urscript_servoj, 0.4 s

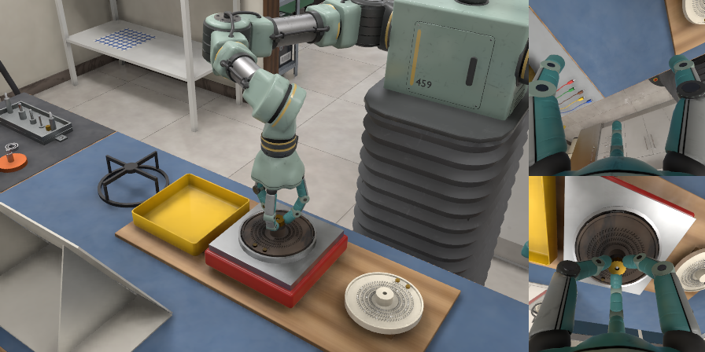R joints 96 28 -95 90 -119 107 130, 538 -130 114, 0 0 -100, 21 98 0, 19, tips 0 -17 145, 15 9 146, -16 8 146. L joints 110 52 -95 82 -125 128 -104, 528 369 239, 0 0 -100, 0 -100 0, 142, tips 0 82 147, 71 -41 147, -71 -41 147. Torso joints 356. Base. Camera 1244 338 779, -68 -48 -56, -57 82 0
servoj([1.6670, 0.4893, -1.6498, 1.5746, -2.0790, 1.8622, 2.2753]) # right
rq_move(221) # right
set_thumb([0.000, -0.017, 0.145]) # right
set_index([0.015, 0.009, 0.146]) # right
set_middle([-0.016, 0.008, 0.146]) # right
servoj([1.9171, 0.9002, -1.6496, 1.4379, -2.1829, 2.2384, -1.8211]) # left
rq_move(0) # left
set_thumb([0.000, 0.082, 0.147]) # left
set_index([0.071, -0.041, 0.147]) # left
set_middle([-0.071, -0.041, 0.147]) # left
set_torso([0.356])
set_base([0.000, 0.000, 0.0000])

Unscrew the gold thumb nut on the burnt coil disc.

servoj([1.7420, 0.4809, -1.7645, 1.5771, -1.9650, 1.7556, 1.2547]) # right
rq_move(248) # right
set_thumb([0.000, -0.005, 0.139]) # right
set_index([-0.001, -0.002, 0.136]) # right
set_middle([0.003, 0.000, 0.136]) # right
servoj([1.9173, 0.9007, -1.6494, 1.4391, -2.1830, 2.2385, -1.8205]) # left
set_base([0.000, 0.000, -0.0001])
